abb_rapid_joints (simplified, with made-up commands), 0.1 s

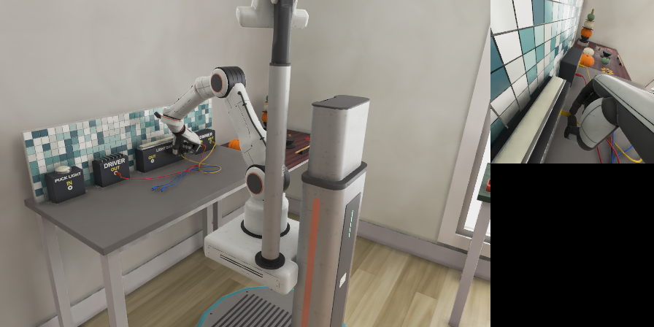R joints 10 28 94 -66 53 110, 724 -238 40, 35 -2 -94, -6 -100 0, 0, tips 23 53 155, 26 76 157, 9 63 90, -14 61 80, -31 59 73. Torso joints 327. Base. Camera -514 909 615, 55 -76 -35, -80 -60 2
MoveAbsJ [10.0,28.2,94.3,-66.1,53.3,110.0], v10, fine, tool0;
g_MoveTo 0.0;
Set_thumb [23.4,53.4,154.9];
Set_index [26.2,76.0,157.1];
Set_middle [9.1,63.5,90.3];
Set_ring [-14.2,60.5,80.5];
Set_little [-31.4,58.8,73.0];
Set_torso [327.1];
Set_base [0.0,0.0,0.0];

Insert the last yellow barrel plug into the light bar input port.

MoveAbsJ [9.8,28.8,93.1,-66.0,53.3,109.6], v60, fine, tool0;
Set_thumb [27.5,71.8,144.9];
Set_index [30.2,57.9,146.1];
Set_middle [8.8,63.5,88.9];
Set_ring [-14.2,61.3,79.0];
Set_little [-30.5,58.8,73.7];
